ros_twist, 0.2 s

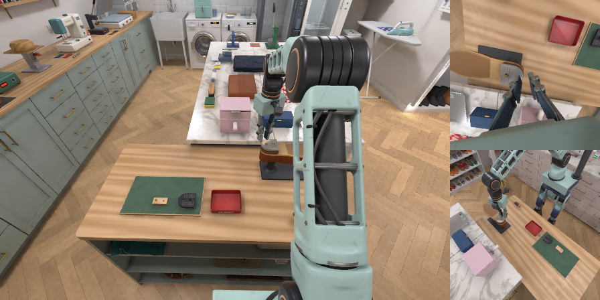R 627 -11 247, 0 0 -100, -44 90 0, 20. Base. Camera 2 137 765, 72 1 -69, 2 -100 0

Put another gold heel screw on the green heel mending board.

twist: {linear: {x: 0.077, y: -0.201, z: -0.033}, angular: {x: 0.02, y: 0.02, z: -0.67}}
gripper: {position: 0.020}
cmd_vel: {linear: {x: 0.000, y: 0.000}, angular: {z: 0.00}}
